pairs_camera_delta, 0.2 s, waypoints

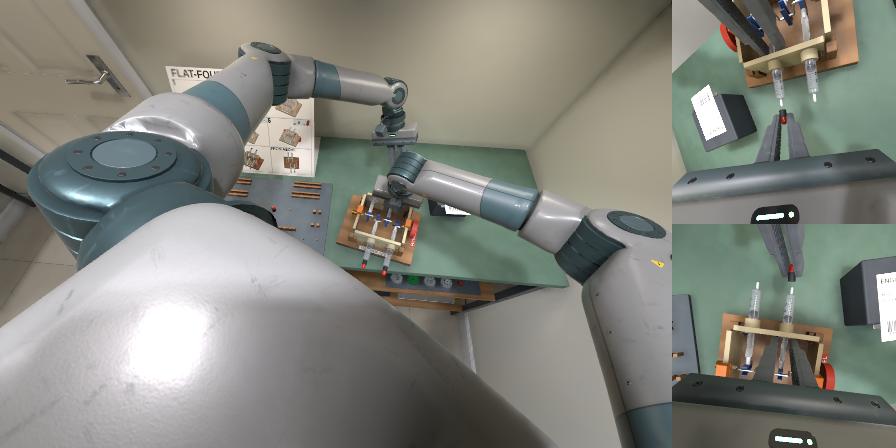R 174 -52 799, 7 23 97, 95 29 -14, 21. L 210 -167 852, 24 72 65, -89 -10 44, 11. Base. Head 42 63. Camera 763, 0 -45 -89

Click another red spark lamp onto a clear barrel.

R: position x=+2 y=-3 z=+1 rotation rx=+0.6 ry=+0.4 rz=-0.7 | L: position x=-2 y=+9 z=+0 rotation rx=-0.6 ry=+0.0 rz=+0.0 grip=-11 | base forward=+1 left=+0 turn_left=-0.1
